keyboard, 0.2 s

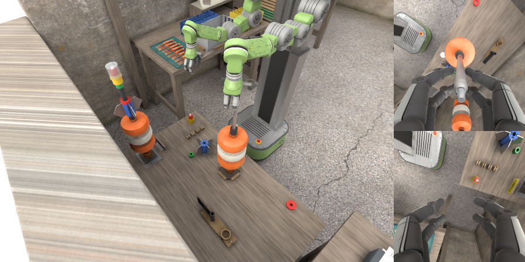R -71 846 1215, -1 100 0, -54 0 -84, 54, tips 18 -35 146, 18 35 147, -18 34 147, -18 -35 146. L 112 678 694, 1 100 0, -28 0 -96, 19, tips 18 17 145, 18 -18 145, -18 -10 144, -18 9 144. Base. Camera 1235, -4 77 64, 100 6 0

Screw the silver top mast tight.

L> r1 s8 q24 thumb 0 1 1 index 0 0 1 middle 0 -5 2 ring 0 5 2
